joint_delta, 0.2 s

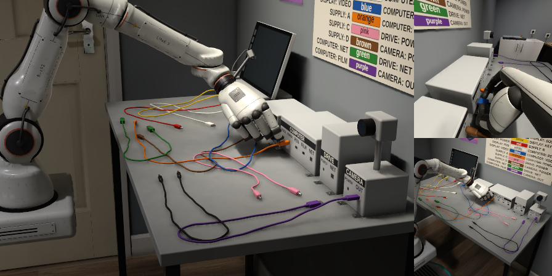R joints -7 18 102 -79 62 130, 733 -88 833, 55 -8 -83, -4 -100 7, 5, tips 22 48 154, 25 84 158, 9 65 88, -15 62 79, -32 60 71. Torso joints 290. Base. Camera 186 -1503 1327, 23 92 -31, 97 -24 -1

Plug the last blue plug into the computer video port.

R500500501500499501495t503515494i503485492m500500501r500500500l501500500 B500500500
